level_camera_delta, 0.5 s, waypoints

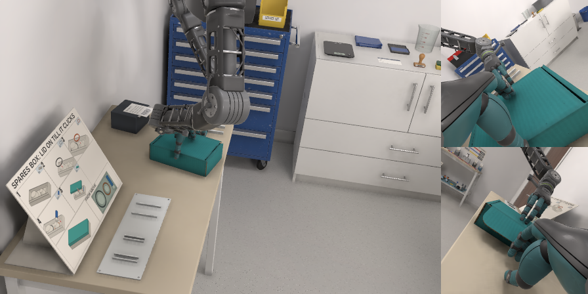R 18 990 1714, -12 93 -36, -36 -38 -86, 23, tips 15 28 124, 24 66 125, 6 66 126, -10 40 66. L -46 946 1545, 8 98 17, -40 19 -89, 96, tips 15 10 124, 24 -104 125, 7 -104 125, -10 -40 66. Base. Camera 1017, 4 52 85, 100 -9 0

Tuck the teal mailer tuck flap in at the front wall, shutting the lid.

R498503493487501505501t500499500i500500500m500500499r500500500 L498498505507498497499t500500500i500500500m500500500r500500500 B500500500
